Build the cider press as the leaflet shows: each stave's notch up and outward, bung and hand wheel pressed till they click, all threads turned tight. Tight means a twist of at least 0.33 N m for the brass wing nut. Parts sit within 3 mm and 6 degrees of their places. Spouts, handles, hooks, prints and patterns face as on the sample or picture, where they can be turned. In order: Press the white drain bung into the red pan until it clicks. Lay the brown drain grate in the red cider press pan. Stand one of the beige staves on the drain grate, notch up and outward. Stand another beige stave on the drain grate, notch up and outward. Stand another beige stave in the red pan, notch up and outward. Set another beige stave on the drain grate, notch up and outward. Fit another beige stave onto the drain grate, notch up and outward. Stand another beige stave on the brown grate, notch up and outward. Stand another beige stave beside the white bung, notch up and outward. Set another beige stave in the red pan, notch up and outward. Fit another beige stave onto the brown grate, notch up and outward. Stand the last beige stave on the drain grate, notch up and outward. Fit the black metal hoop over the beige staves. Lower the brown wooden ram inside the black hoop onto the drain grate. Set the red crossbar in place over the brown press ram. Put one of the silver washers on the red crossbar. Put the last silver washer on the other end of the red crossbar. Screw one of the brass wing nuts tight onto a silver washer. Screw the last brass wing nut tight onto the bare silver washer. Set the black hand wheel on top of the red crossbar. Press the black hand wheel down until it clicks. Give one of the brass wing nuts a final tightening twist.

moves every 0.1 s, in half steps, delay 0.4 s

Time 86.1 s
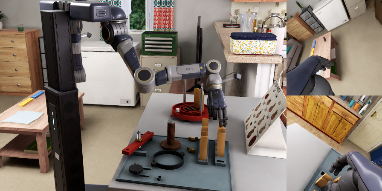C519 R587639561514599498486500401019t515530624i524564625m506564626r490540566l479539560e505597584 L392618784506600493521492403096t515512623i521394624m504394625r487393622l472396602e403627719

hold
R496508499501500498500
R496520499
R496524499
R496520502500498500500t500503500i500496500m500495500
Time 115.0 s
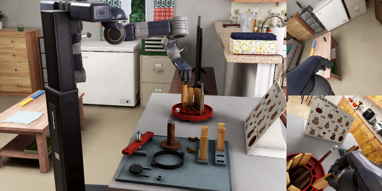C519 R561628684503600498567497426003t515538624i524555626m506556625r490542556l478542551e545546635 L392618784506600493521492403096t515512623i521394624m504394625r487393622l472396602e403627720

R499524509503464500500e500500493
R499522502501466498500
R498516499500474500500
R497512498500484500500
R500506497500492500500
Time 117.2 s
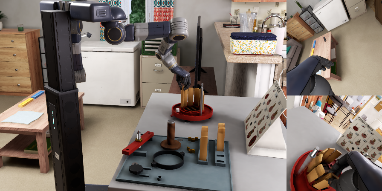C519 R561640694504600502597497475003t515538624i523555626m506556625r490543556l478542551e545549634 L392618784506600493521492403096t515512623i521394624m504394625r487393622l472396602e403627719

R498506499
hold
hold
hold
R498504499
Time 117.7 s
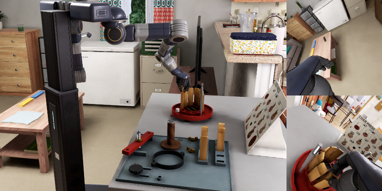C519 R561643694504600501597497475003t515538624i523555626m506556625r490543556l478542551e545551635 L392618784506600493521492403096t515512623i521394624m504394625r487393622l472396602e403627719

R498508499t501512496i499493497m500495498e500502503
R498508499t500504499i500497499m500498499e501502506
Rt500499500i500501500m500501500e500500503
Rt500498500i499502500m500502500
Rt500497500i500504500m500503500
Rt500496500i500504500m500504500
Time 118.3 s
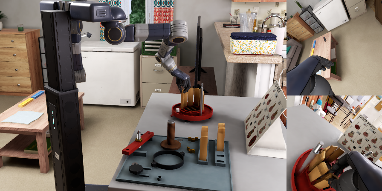C519 R561644694504600502597497475003t515537624i523555625m506556625r490543556l478542551e545552635 L392618784506600493521492403096t515512623i521394624m504394625r487393622l472396602e403627719

Rt500495500i500506500m500506500r500498504l501498502
Ri500505500r500499504l501498503
Rr500498507l501498505
R500496497
R499482494500506500500r500500504
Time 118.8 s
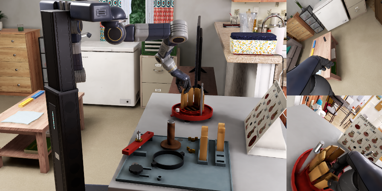C519 R561644694504600502597497475012t515533624i523560626m506560625r490543556l478542551e545552636 L392618784506600493521492403096t515512623i521394624m504394625r487393622l472396602e403627719

R499464484500514500500r500500502l500500502
R501454461497522500500r500500502e499474477
R502454435496530502500r500500502l500500502e498466462
R503462414498532503500r500500502e495470449
R502476401498532503500l501500502e492476435
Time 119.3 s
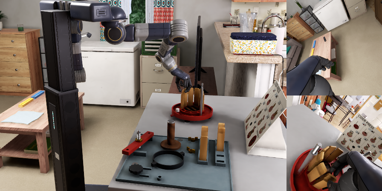C519 R561642693504600501596497472019t515530624i523564626m506564625r490541563l479539557e545551635 L392618784506600493521492403096t515512623i521394624m504394625r487393622l472396602e403627719

R503488396496530502500e489484433
R504492395496530502500e485486432
R503496396498528503500e480486432
R503498396498528503500e476486431
R504500395499526502500e472486433
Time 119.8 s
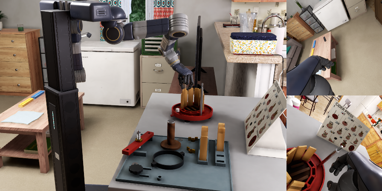C519 R562633673502600498585498447019t515530624i523564626m506564625r490540566l479539559e544543623 L392618784506600493521492403096t515512623i521394624m504394625r487393622l472396602e403627719

R503500396499526502500
R503498394496528502500
R503498394498528503500e464486444
R503498396498526503500e461484448
R503500396498526503500e460488449
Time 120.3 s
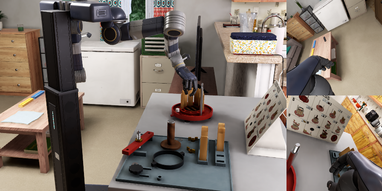C519 R563632644499600497568498427019t515530624i523564626m506564625r490540566l479539560e537539603 L392618784506600493521492403096t515512623i521394624m504394625r487393622l472396602e403627719

R503500396498528503500e461490455
R505498397499528502500e460490459
R503498396499526502500e461494462
R503498396498526503500e461496462
R503498396499528504500e467496471
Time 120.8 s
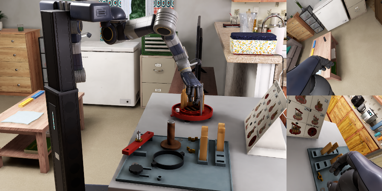C519 R564632615494600496547499412019t515530624i523564626m506564625r490540566l479539560e527536587 L392618784506600493521492403096t515512623i521394624m504394625r487393622l472396602e403627719

R503500396500528503500
R504500395499528502500
R501502395500528503500
R501508395500528503500e488518486
R502516401500530503500
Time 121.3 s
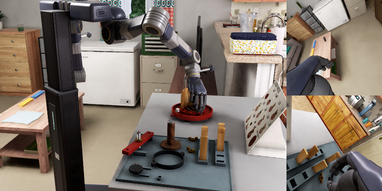C519 R566632587490599497523500403019t515530624i523564626m506564625r490540566l479539560e516534577 L392618784506600493521492403096t515512623i521394624m504394625r487393622l472396602e403627719

R501528412499532504500
R501538427499530504500
R501538454499522502500
R498532482500516500500
R498518496
